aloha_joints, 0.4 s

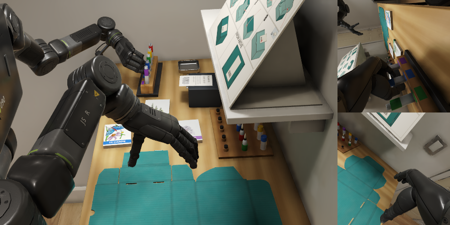R joints 89 60 -78 133 61 -87 72, 407 -199 262, 0 0 -100, 100 0 0, 96, tips 15 -12 123, 21 106 124, 4 106 125, -13 107 122, -28 104 102. L joints 6 47 33 59 99 -94 -157, 400 568 76, 83 -10 -55, 12 99 0, 15, tips 15 -26 124, 15 -68 126, 6 -44 72, -10 -40 66, -21 -39 59. Torso joints 314. Base. Camera 384 -882 807, 5 84 -54, 99 -9 -5
[0.103, 0.826, 0.569, 1.024, 1.729, -1.642, -2.748, 0.15, 0.015, -0.026, 0.124, 0.015, -0.068, 0.126, 0.006, -0.044, 0.072, -0.010, -0.040, 0.066, -0.021, -0.039, 0.059, 1.562, 1.047, -1.362, 2.326, 1.061, -1.513, 1.260, 1.00, 0.015, -0.012, 0.123, 0.021, 0.106, 0.124, 0.004, 0.106, 0.125, -0.013, 0.107, 0.122, -0.028, 0.104, 0.102, 0.314, 0.000, 0.000, 0.000]

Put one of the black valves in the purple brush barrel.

[0.029, 0.826, 0.620, 1.110, 1.758, -1.649, -2.665, 0.15, 0.016, -0.027, 0.124, 0.015, -0.067, 0.126, 0.006, -0.044, 0.074, -0.010, -0.040, 0.066, -0.021, -0.039, 0.059, 1.562, 1.047, -1.361, 2.327, 1.062, -1.514, 1.260, 1.00, 0.015, -0.012, 0.123, 0.021, 0.106, 0.124, 0.004, 0.106, 0.125, -0.013, 0.107, 0.122, -0.028, 0.104, 0.102, 0.313, 0.000, 0.000, 0.000]
